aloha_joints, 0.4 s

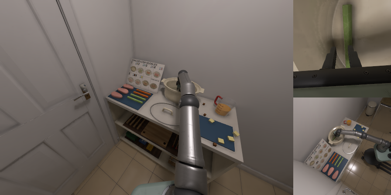R joints 19 65 5 31 -14 61 -66, 806 -269 67, 34 -25 -91, -72 55 -42, 26. Torso joints 440. Base. Head -5 38. Camera 19 142 614, 78 -7 -62, -9 -100 0
[0.323, 1.130, 0.084, 0.542, -0.239, 1.062, -1.154, 0.23, 0.440, 0.000, 0.000, 0.000, -0.088, 0.665]

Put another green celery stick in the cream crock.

[0.305, 1.006, 0.087, 0.503, -0.235, 1.144, -1.158, 0.23, 0.440, 0.000, 0.000, 0.000, -0.086, 0.662]
